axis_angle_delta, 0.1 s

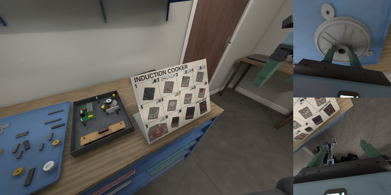R 402 -420 1155, 0 0 -100, 0 -100 0, 110. L 506 734 884, 25 -6 -97, 22 97 0, 42. Base. Camera 204 -11 1302, 75 -10 -65, -13 -99 0

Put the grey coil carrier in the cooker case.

right position: 0.0 0.0 0.0
left position: 0.0 0.0 0.0; gripper: 3.2
base: 0.0 0.0 0.0
